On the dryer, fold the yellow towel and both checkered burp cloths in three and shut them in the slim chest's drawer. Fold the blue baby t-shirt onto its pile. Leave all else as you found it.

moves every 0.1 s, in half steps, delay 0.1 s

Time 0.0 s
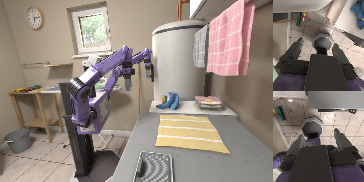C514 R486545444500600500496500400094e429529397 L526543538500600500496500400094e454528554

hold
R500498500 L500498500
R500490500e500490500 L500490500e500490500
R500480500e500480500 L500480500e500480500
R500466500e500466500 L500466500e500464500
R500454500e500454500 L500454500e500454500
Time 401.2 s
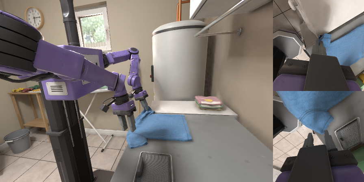C514 R488575373514599496580487441037e445489305 L513586453535593487562466429003e494488530

R521492477507548512500
R523494478507548512500
R525496478505550510503
R527496479505550510500e505498504
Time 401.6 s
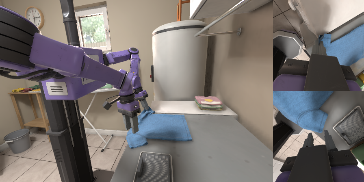C514 R492574369507600498563494423040e445488306 L513586453535593487562466429003e494488530

R529498479505548510500e504500501
R526498481505542510500
R521498485504534507500
R514498489503522505500
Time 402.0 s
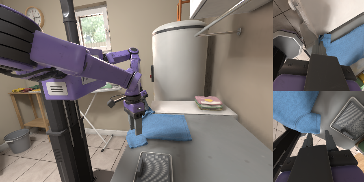C514 R496573366501600500542500409040e446488306 L513586453535593487562466429003e494488530

hold
R502500499
hold
hold
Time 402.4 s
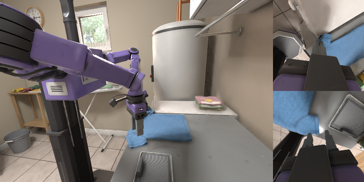C514 R497573366500600500539500408040e446487306 L513586453535593487562466429003e494488530

R503516505502502501500
R506532508502506501500
R509554513504510501500
R511566518506512502497e528534512
R511570518508514502500
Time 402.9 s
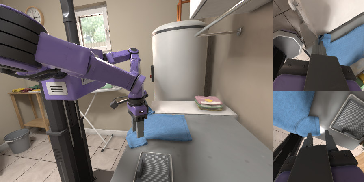C514 R497578367499600501536501407038e449490308 L513586453535593487562466429003e494488530

R508564515508514502500
R506554508
R501544504
R499536502
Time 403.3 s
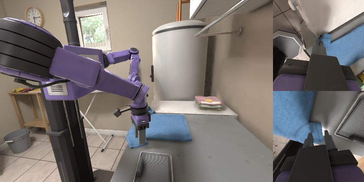C514 R499588369498600505530505405037e452495310 L513586453535593487562466429003e494488530

R499530502
R500520500
R500512500501500498495
hold
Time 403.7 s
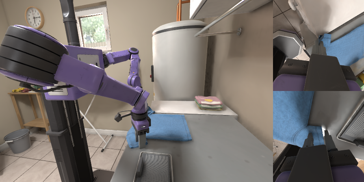C514 R499591369498600505529505405037e453496310 L513586453535593487562466429003e494488530

R499508502500500500493
R499508504
R499506504499500502493
hold
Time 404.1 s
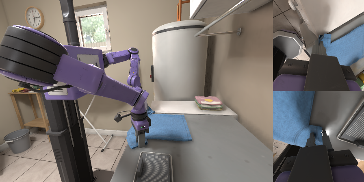C514 R499591370499600505529506405018e453496310 L513586453535593487562466429003e494488530

R498506501500500500494
R497506503
R498506501500500500495
R497506503
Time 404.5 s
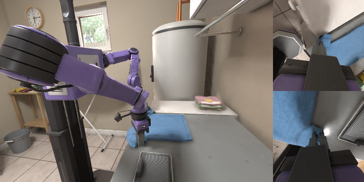C514 R499591370499600506529506405006e453496310 L513586453535593487562466429003e494488530

hold
R497506503498500499495
hold
hold
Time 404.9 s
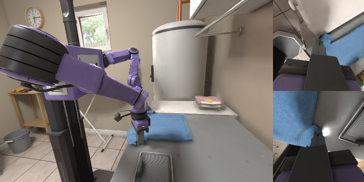C514 R498591371499600505529505404003e453496311 L513586453535593487562466429003e494488530

hold
hold
L490490499502506501500
L482480497506512502500
L473468492512522503500
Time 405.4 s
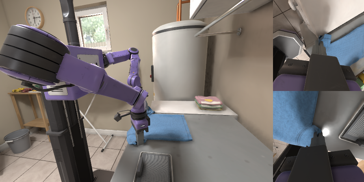C514 R498591371499600505529505405003e453496311 L512585453535593487560467427003e494488530

L471462483516530503500
L476460474520538502500
L483464466520544502500
L488468461521546500500
